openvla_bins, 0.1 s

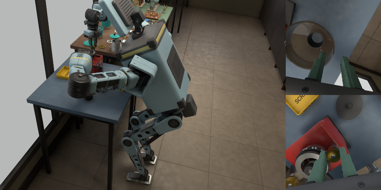R -328 -324 1766, -9 80 59, 61 -42 67, 25. L -341 -52 1605, -9 80 59, -7 59 -80, 31. Base. Camera 1837, 9 -80 -59

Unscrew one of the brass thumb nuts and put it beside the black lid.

128 128 128 132 91 101 0 127 122 123 124 161 153 90 128 128 128
